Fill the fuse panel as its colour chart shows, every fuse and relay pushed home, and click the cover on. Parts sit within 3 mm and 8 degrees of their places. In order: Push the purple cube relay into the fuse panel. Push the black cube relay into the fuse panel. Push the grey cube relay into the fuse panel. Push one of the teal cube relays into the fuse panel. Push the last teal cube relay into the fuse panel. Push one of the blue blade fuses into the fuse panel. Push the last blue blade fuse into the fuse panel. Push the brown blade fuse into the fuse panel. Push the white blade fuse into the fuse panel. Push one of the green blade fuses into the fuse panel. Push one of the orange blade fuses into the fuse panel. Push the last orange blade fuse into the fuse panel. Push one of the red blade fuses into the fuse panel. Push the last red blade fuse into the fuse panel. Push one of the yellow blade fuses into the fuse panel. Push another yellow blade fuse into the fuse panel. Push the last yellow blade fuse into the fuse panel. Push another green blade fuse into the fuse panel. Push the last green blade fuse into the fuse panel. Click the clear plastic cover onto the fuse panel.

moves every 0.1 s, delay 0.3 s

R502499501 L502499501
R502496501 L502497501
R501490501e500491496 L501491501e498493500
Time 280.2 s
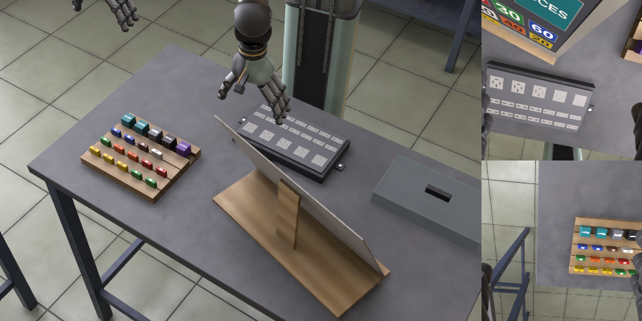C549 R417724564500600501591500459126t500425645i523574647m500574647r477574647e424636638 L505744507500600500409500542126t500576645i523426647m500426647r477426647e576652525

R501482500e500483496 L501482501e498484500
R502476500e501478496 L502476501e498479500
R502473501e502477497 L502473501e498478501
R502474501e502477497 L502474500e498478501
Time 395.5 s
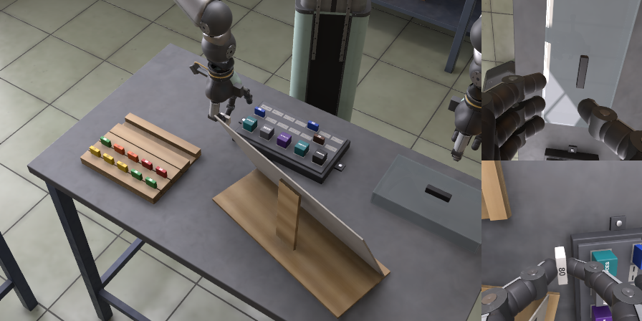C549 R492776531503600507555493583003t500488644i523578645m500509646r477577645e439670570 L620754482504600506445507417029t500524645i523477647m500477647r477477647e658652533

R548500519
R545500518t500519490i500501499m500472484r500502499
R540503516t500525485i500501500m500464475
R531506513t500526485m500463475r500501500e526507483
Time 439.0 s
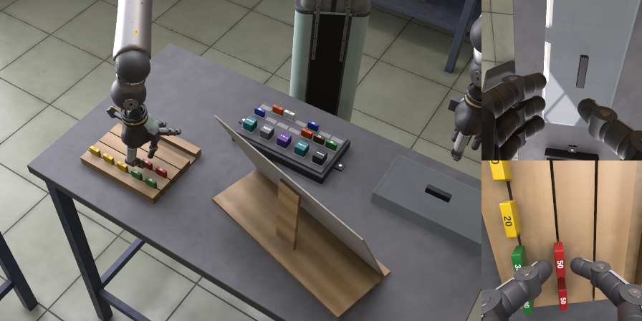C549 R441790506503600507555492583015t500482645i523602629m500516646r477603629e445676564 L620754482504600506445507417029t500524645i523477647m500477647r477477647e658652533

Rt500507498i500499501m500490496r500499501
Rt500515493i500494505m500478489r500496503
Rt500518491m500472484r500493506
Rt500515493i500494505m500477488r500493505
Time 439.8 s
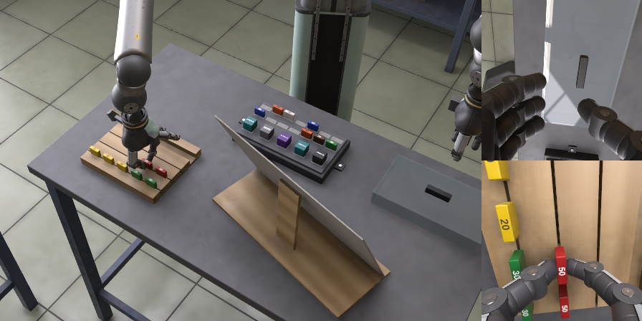C549 R441792506503600507555492583003t500489644i523597634m500509646r477597634e446678563 L620754482503600506445507417029t500524645i523477647m500477647r477477647e658652533

R502478503t500512495i500494504m500482491r500496503
R507477504r500493504
R514478508r500495503
R524482513m500482492r500499501
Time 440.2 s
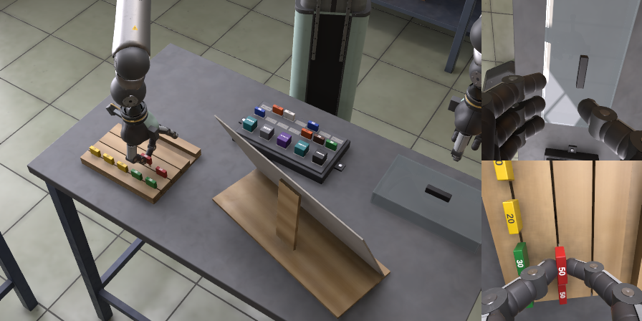C549 R441786506503600507555492583003t500489644i523589640m500509646r477589640e444675565 L620755482504600506445507417029t500524645i523477647m500477647r477477647e658652533

R533488517m500483492r500499500
R540494519t500511495r500499500e496495504
R545498520r500500499e499497500
R548500519m500484492r500498501
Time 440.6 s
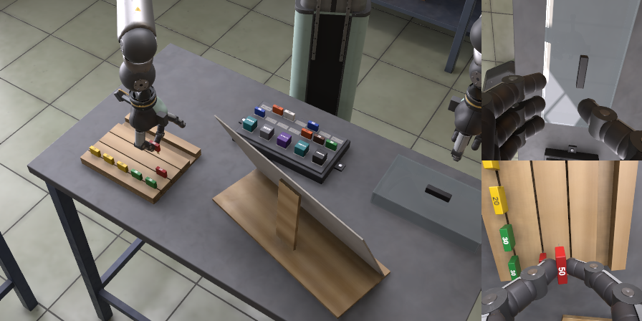C549 R447778509503600507555493583003t500488644i523585642m500509646r477585643e440669569 L620755482504600506445507417029t500524645i523477647m500477647r477477647e658652533

R548499518r500496502
R549499517
R549500516
R551500514
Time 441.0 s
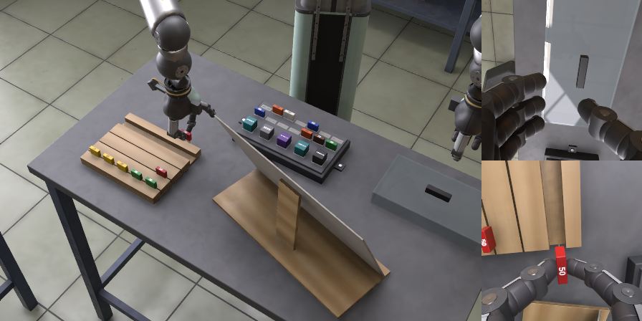C549 R468777518503600507555493584003t500489644i523585642m500510646r477583643e438668571 L620754482503600506445507417029t500524645i523477647m500477647r477477647e658652533

R550499513m500484493r500498501e518504479
R550499511e521502478
R550500510
R551500509501500499500
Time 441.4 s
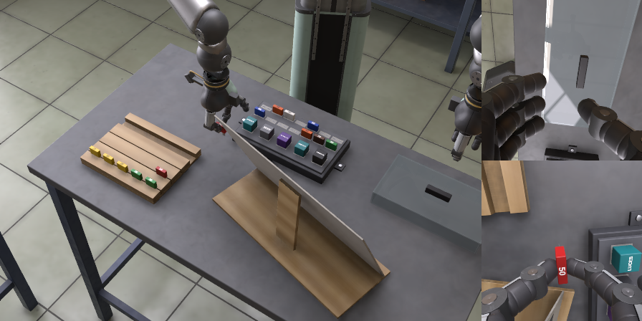C549 R487777523503600507555493584003t500489644i523585642m500510646r477580644e441670567 L620754482504600506445507417029t500524645i523477647m500477647r477477647e658652533

R551499507t500510496
R551499505m500485493
R551500504e537506476
R551499502e540505477
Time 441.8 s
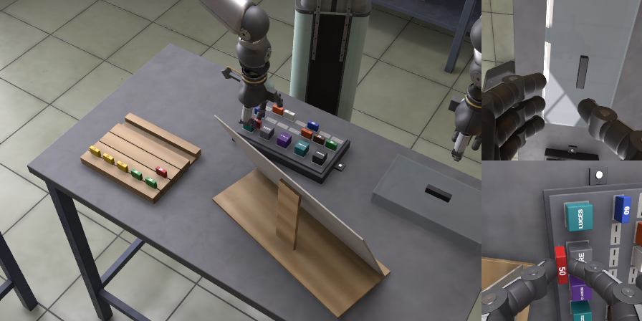C549 R509777528503600507555492583003t500489644i523585642m500510646r477579645e451671558 L620755482503600506445507417029t500524645i523477647m500477647r477477647e658652533

R550499501e542505479
R550499500e542505482
R549499498t500512495i500501499m500481491r500501499e544505484
R545501497t500520489i500502498m500470482r500502498
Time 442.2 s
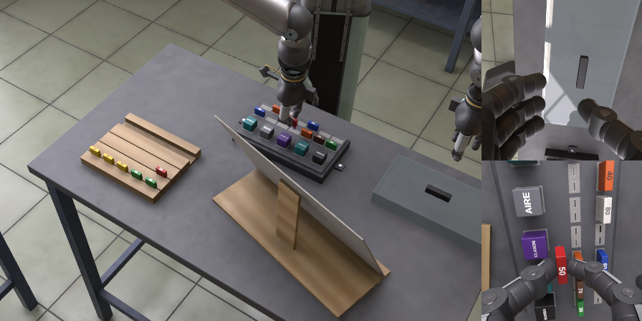C549 R531777529503600508555492583003t500488644i523585642m500510646r477578645e467674547 L620755482503600506445507417029t500524645i523477647m500477647r477477647e658652533

R537504497t500526485i500501499m500462474r500502499
R527508498i500498501r500501500
R518512499t500526485i500495502m500462474r500499501
R508515500
